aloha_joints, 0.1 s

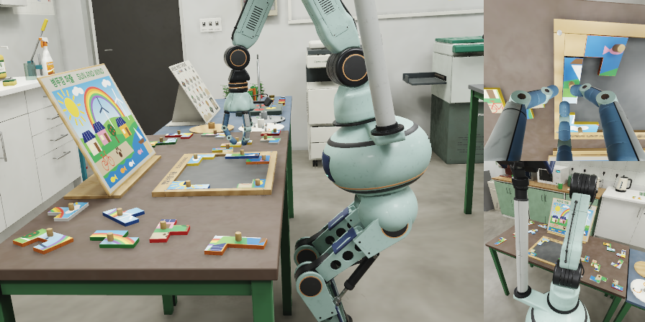R joints -12 9 134 -2 26 -48, 302 78 58, 0 3 -100, 47 88 3, 23, tips 0 -19 147, 17 10 147, -17 10 147. Torso joints 195. Base. Camera 142 1630 402, 10 -96 -26, -99 -9 -6
[-0.214, 0.150, 2.345, -0.029, 0.457, -0.843, 0.16, 0.000, -0.019, 0.147, 0.017, 0.010, 0.147, -0.017, 0.010, 0.147, 0.195, 0.000, 0.000, 0.000]

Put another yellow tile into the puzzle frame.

[-0.080, 0.145, 2.342, -0.005, 0.462, -0.743, 0.17, 0.000, -0.019, 0.146, 0.018, 0.010, 0.146, -0.018, 0.010, 0.146, 0.195, 0.000, 0.000, 0.000]
